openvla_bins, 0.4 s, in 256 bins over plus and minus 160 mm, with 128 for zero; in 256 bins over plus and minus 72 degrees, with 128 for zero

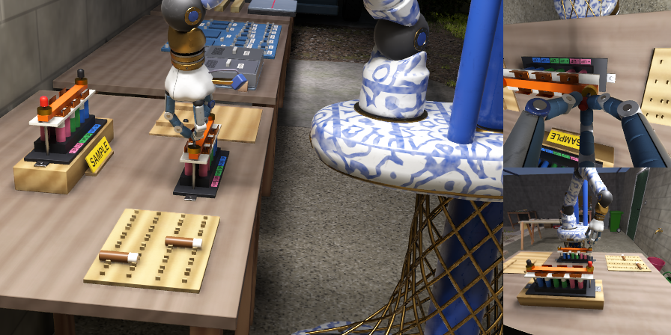R -110 -68 1247, 1 79 61, -59 50 -63, 7, tips 0 -16 147, 6 4 144, -10 5 145. Base. Camera 557, 5 -92 -39

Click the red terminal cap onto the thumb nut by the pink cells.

128 128 127 135 129 127 0 128 127 128 127 128 127 128 127 127 128 128 128
